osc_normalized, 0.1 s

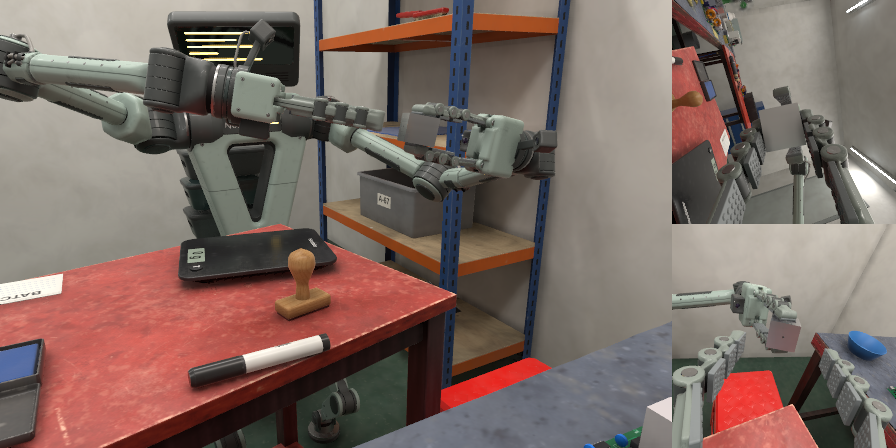R 695 -31 933, 37 91 -21, 93 -36 6, 80. L 719 44 916, 6 -97 22, 1 22 98, 35. Camera 1227 -346 978, -85 43 -28, 46 89 -2

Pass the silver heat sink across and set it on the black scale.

[0.012, 0.028, -0.007, 0.000, 0.000, 0.000, -0.38, 0.000, 0.000, 0.000, 0.000, 0.000, 0.000, 0.57]
